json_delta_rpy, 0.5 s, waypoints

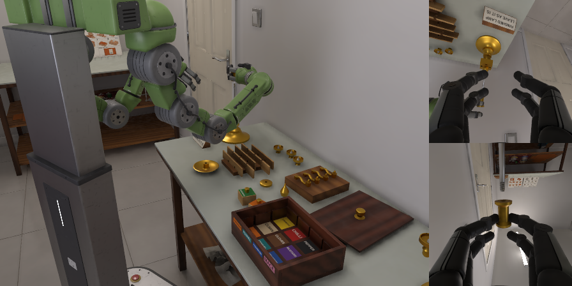R 711 -28 1108, 52 85 0, -85 52 0, 13, tips 19 -8 145, 18 20 147, -18 20 147, -18 -20 146. L 542 88 1069, 66 -14 -74, 20 98 -1, 44, tips 18 30 147, 18 -30 147, -18 -30 147, -18 30 147. Base. Camera -603 -954 1495, 71 57 -42, 62 -79 -2

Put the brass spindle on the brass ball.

{"right": {"position": {"x": 1.3, "y": -1.0, "z": -17.8}, "rotation": {"roll": -0.1, "pitch": 0.1, "yaw": -0.4}, "grip": 0.00, "thumb": {"thumb_x": -0.1, "thumb_y": 8.2, "thumb_z": -4.0}, "index": {"index_x": 0.0, "index_y": -14.1, "index_z": -5.0}, "middle": {"middle_x": 0.0, "middle_y": -0.7, "middle_z": -0.5}, "ring": {"ring_x": 0.0, "ring_y": -0.1, "ring_z": 0.5}}, "left": {"position": {"x": -0.1, "y": -0.2, "z": 0.1}, "thumb": {"thumb_x": 0.0, "thumb_y": 0.5, "thumb_z": 0.0}, "index": {"index_x": 0.0, "index_y": -0.1, "index_z": -0.1}, "middle": {"middle_x": 0.0, "middle_y": 0.6, "middle_z": 0.1}, "ring": {"ring_x": 0.0, "ring_y": -0.3, "ring_z": -0.1}}, "base": {"forward": 0.1, "left": 0.2, "turn_left": 0.0}}
